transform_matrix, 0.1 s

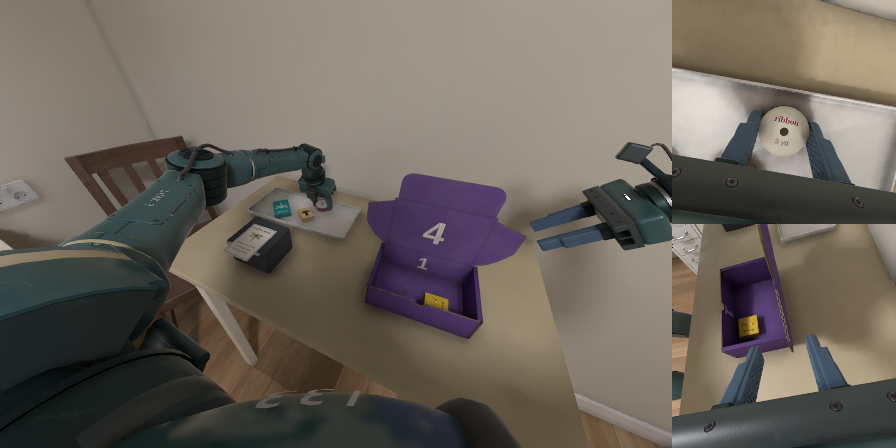R 553 -145 195, -7 70 -71, 99 10 0, 46. L 653 395 20, 31 2 -95, 4 -100 -1, 47. Base. Camera 104 41 469, 68 37 -64, 48 -88 0
right matrix: -0.072 0.995 -0.075 0.553 0.705 0.104 0.701 -0.145 0.705 -0.002 -0.709 0.195; gripper: 0.046
left matrix: 0.951 0.040 0.307 0.653 0.036 -0.999 0.017 0.395 0.308 -0.005 -0.951 0.020; gripper: 0.047
base: 0.000 0.000 0.000

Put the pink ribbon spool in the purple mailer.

left matrix: 0.950 0.041 0.309 0.652 0.037 -0.999 0.018 0.393 0.309 -0.005 -0.951 0.045; gripper: 0.044
